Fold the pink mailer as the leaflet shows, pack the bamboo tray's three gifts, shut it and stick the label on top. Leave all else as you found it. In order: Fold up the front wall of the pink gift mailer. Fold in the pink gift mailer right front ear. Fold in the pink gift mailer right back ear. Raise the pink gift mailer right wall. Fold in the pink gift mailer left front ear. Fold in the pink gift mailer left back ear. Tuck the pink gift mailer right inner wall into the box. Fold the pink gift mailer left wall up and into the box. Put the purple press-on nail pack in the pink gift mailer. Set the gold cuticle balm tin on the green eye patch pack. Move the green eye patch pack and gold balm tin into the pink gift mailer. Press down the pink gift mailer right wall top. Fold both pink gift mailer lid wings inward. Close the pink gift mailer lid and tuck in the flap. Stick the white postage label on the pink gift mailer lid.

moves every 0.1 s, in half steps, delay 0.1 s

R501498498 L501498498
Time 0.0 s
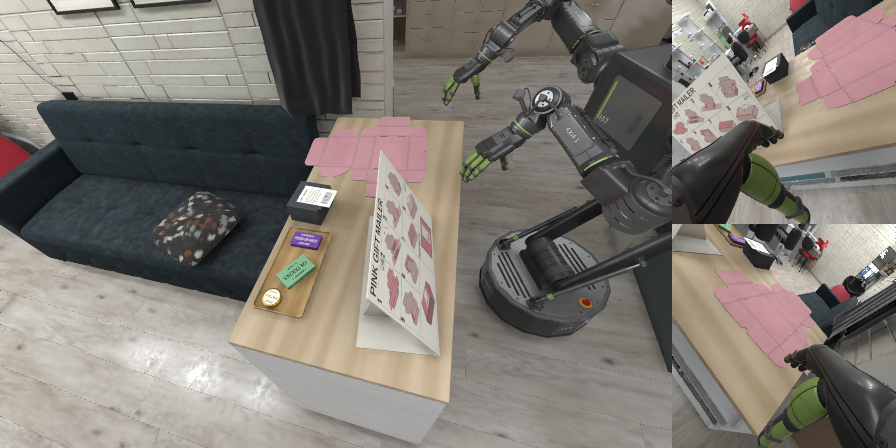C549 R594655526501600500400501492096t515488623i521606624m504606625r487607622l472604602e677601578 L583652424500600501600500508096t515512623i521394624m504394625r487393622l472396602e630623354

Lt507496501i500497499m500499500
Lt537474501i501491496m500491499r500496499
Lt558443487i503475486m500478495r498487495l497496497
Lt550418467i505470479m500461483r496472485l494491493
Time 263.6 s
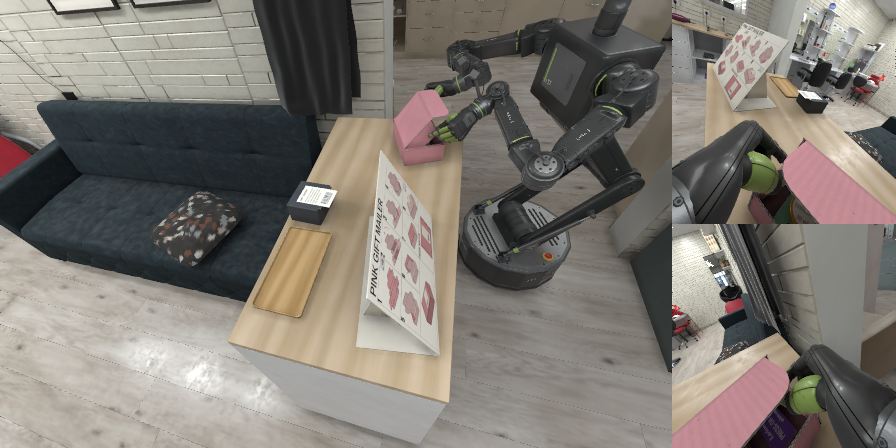C549 R557659528430558457447499585000t518540625i516557627m506545563r490543556l478542551e608645600 L558658481426559533542501591000t515463625i516446626m506455563r490457556l478459551e622655419

hold
hold
Lt500494499i501507498
Lt500501500i500500501
Lt500502500i500498500
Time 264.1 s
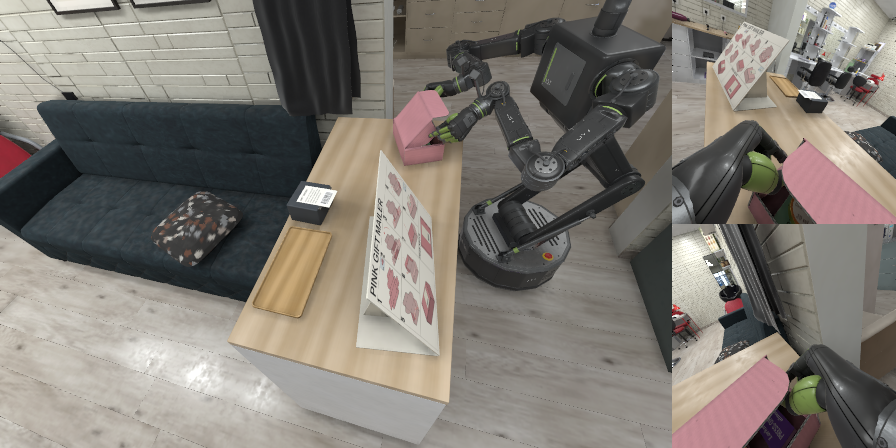C549 R557659528430558458447499585000t518540625i517557627m506545563r490543556l478542551e608645600 L559658481426558534542500591000t515463625i516446626m506455563r490457556l478459551e622655419

Rt496508497i502484494 L500498506t500504500i499496500
Lt500510500i498487500m500501503r500501502l500501502
Lt500516499i499482498m500501506r501503503l500501504
Lt500509499i499483495m500501504r500502506l500501503
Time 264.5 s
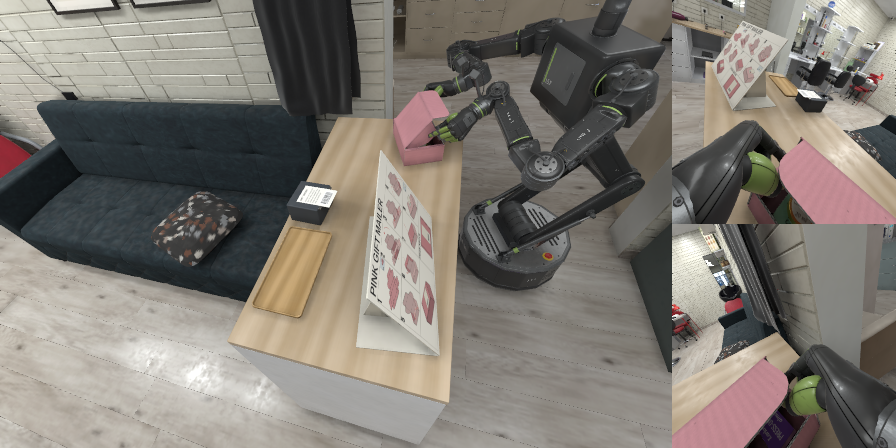C549 R557659528431558458447499585000t517539625i516556626m506545563r490543556l478542551e608645600 L559658481427559535543500590005t515468625i515441627m506456563r490457556l478459552e622655419

Lt500502499i500488495m500500506r500501503l501501505
Lm500500506r500500502l501501504
Lt501494500i501500501r500500505l501501504
Lt501491499i501508502m500500501r500500503l501500500
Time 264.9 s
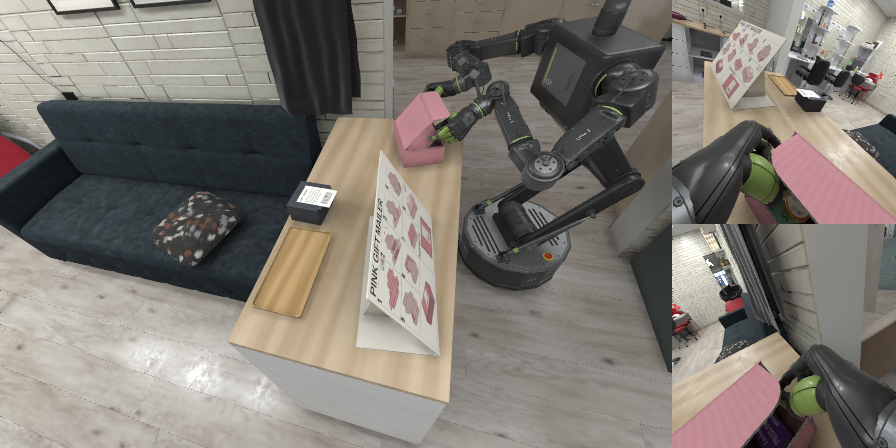C549 R557660528431558457447499585000t516539625i516555626m506545563r490543556l478542551e608645600 L559658482427559535543500590022t515476624i514422622m507457571r490460561l478461557e622655419

Lt501489498i501512501m500500497r500499498l501500497
Lt501494499i501510501r500500497l501500497
Lt500496499i501508500m500500497r500500497l500500498
Lm500500497r500500497l500500498
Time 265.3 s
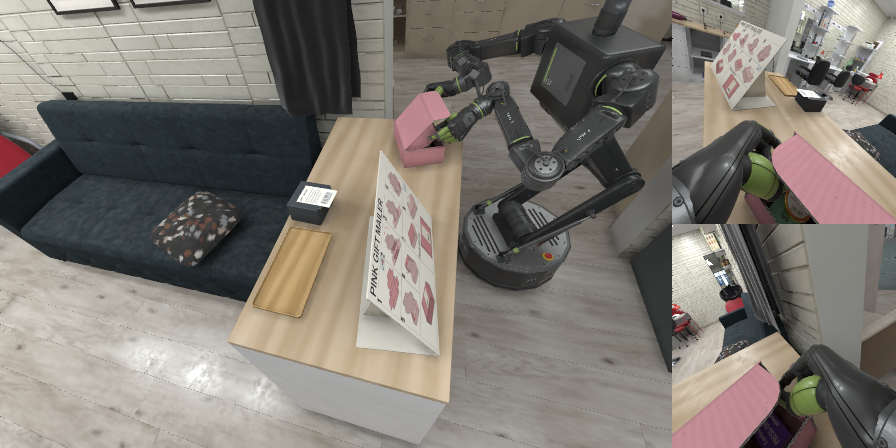C549 R557660528431558457447499585000t516539625i516555626m506545563r490543556l478542551e608645600 L559658481427559535543500590009t516466623i515429625m507457570r490459562l479461556e622655419

Rt497510497 Lt500496500i501507499m500500497l500500498
L508494497500508500500t500498500i500505499m500500497r500499497l500499498
L517484486500522500500t500500501i500503500m500500497l500499498
L526476473500536500500t500502501m500499498r499499499l500499499
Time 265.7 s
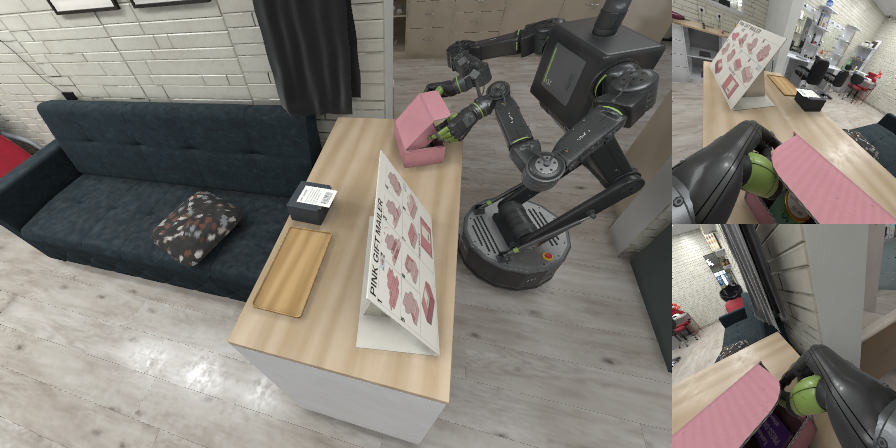C549 R557660528431558457447499585000t516539625i516555626m506545563r490543556l478542551e608645600 L559658481428559537545500589004t516463623i516432625m507457567r490459559l479460554e623655418

R504502495 L533472459500548500500t499512502i499499501m500500506r500501508l500501507
L534468458495554496500i500499500m500500506e586454392
L530462462487556494500
L521450479477552490500m500500502
